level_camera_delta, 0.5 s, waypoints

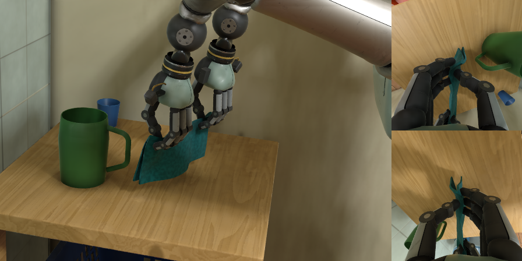R 58 476 1310, -16 98 10, 82 19 -53, 3, tips 0 -2 141, 23 14 146, 0 19 148, -23 15 147. L -33 477 1165, -16 98 8, -84 -18 52, 4, tips 0 3 141, 23 -11 145, 0 -18 148, -23 -14 145. Camera 615, 3 36 93, 100 -9 0

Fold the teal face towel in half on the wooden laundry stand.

R498496502500504501497t500505497i500499499m500496498r500499500 L493496506501504502496t500495497i500501500m500504499r500502499
